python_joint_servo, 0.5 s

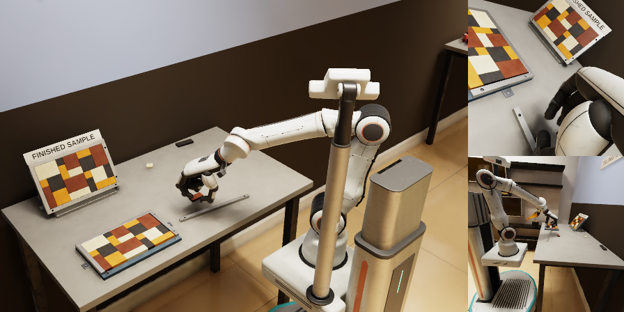R joints -37 -21 133 -20 34 9, 422 273 916, 4 3 -100, 88 47 5, 9, tips 24 44 155, 25 88 156, 9 62 105, -14 57 94, -30 56 85. Torso joints 350. Base. Camera -754 1153 1982, 64 -57 -52, -66 -75 2
arm.servo_j([-0.647, -0.368, 2.315, -0.352, 0.594, 0.152])
arm.gripper.move(0.009)
arm.move_thumb(0.024, 0.044, 0.155)
arm.move_index(0.025, 0.088, 0.156)
arm.move_middle(0.009, 0.062, 0.105)
arm.move_ring(-0.014, 0.057, 0.094)
arm.move_little(-0.030, 0.056, 0.085)
torso.move(0.350)
base.move(0.000, 0.000, 0.000)

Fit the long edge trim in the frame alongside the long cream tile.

arm.servo_j([-0.754, -0.409, 2.391, -0.894, 0.787, 0.886])
arm.move_thumb(0.024, 0.045, 0.155)
arm.move_index(0.025, 0.089, 0.156)
arm.move_ring(-0.014, 0.058, 0.093)
arm.move_little(-0.030, 0.056, 0.084)
